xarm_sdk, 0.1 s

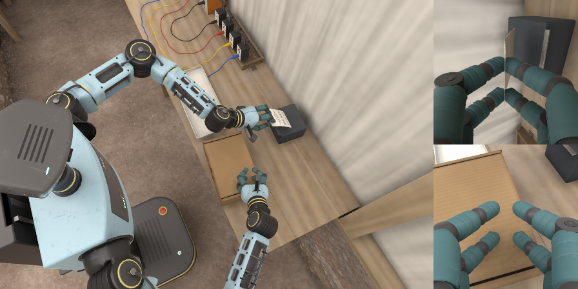R 512 -77 124, 29 78 -55, 92 -39 -6, 12, tips 18 -13 131, 19 14 131, -19 15 132, -19 -15 132. L 662 70 170, 86 -9 -50, -49 5 -87, 0, tips 18 4 130, 19 -7 131, -19 -6 130, -19 5 129. Base. Camera 283 -329 1101, 16 38 -91, 90 -43 -1
right.set_servo_cartesian([511.7, -77.1, 123.7, -173.9, -56.6, 62.2])
right.set_gripper_position(88)
right.move_thumb(18.5, -13.3, 131.5)
right.move_index(18.6, 14.4, 131.5)
right.move_middle(-18.6, 15.4, 131.5)
right.move_ring(-18.6, -14.5, 131.5)
left.set_servo_cartesian([661.5, 70.4, 169.8, -119.8, -0.1, -95.7])
left.set_gripper_position(0)
left.move_thumb(18.4, 4.5, 129.7)
left.move_index(18.6, -6.6, 130.5)
left.move_middle(-18.6, -6.5, 130.2)
left.move_ring(-18.6, 4.7, 129.3)
base.move(0.0, 0.0, 0.0)

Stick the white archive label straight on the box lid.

right.set_servo_cartesian([501.9, -88.3, 123.5, -180.4, -56.1, 68.9])
right.set_gripper_position(35)
right.move_thumb(18.5, -9.1, 130.5)
right.move_index(18.6, 8.8, 130.0)
right.move_middle(-18.6, 9.3, 130.0)
right.move_ring(-18.6, -8.3, 130.0)
left.set_servo_cartesian([597.1, 49.5, 175.4, -118.0, -0.2, -96.5])
left.move_thumb(18.4, -5.3, 124.4)
left.move_index(18.6, 12.0, 119.8)
left.move_middle(-18.6, 11.1, 120.7)
left.move_ring(-18.6, -9.9, 121.2)
base.move(0.2, 0.0, 0.0)
